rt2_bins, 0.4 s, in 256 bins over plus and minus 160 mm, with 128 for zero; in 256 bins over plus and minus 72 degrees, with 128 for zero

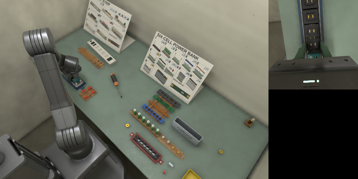R 322 427 859, 0 36 -93, 100 0 0, 43. Base. Camera 31 -435 1944, 39 38 -84, 70 -72 1

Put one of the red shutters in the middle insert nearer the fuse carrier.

0 128 128 130 128 128 128 121 128 128 128
